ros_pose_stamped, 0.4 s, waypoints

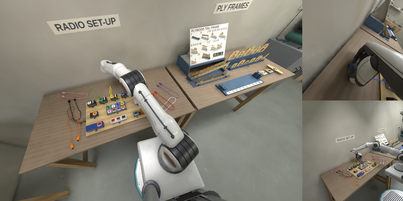R 805 178 3, 17 2 -99, 19 -98 1, 8, tips 24 46 154, 25 88 156, 9 61 105, -14 57 94, -30 56 85. Base. Camera 13 140 714, 57 -15 -81, -25 -97 0
pose: {position: {x: 0.8052, y: 0.1778, z: 0.0030}, orientation: {x: -0.992, y: -0.096, z: -0.085, w: 0.004}}
gripper: {position: 0.0076}
thumb: {thumb_x: 0.0241, thumb_y: 0.0456, thumb_z: 0.1542}
index: {index_x: 0.0249, index_y: 0.0878, index_z: 0.1565}
middle: {middle_x: 0.0093, middle_y: 0.0612, middle_z: 0.1046}
ring: {ring_x: -0.0142, ring_y: 0.0571, ring_z: 0.0935}
little: {little_x: -0.0302, little_y: 0.0555, little_z: 0.0846}
base: {forward: 0.0000, left: 0.0000, turn_left: 0.000}

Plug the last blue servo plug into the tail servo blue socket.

pose: {position: {x: 0.8049, y: 0.1783, z: -0.0087}, orientation: {x: -0.992, y: -0.097, z: -0.085, w: 0.004}}
gripper: {position: 0.0073}
thumb: {thumb_x: 0.0250, thumb_y: 0.0452, thumb_z: 0.1555}
index: {index_x: 0.0255, index_y: 0.0866, index_z: 0.1563}
middle: {middle_x: 0.0092, middle_y: 0.0613, middle_z: 0.1050}
ring: {ring_x: -0.0142, ring_y: 0.0571, ring_z: 0.0934}
little: {little_x: -0.0298, little_y: 0.0556, little_z: 0.0847}
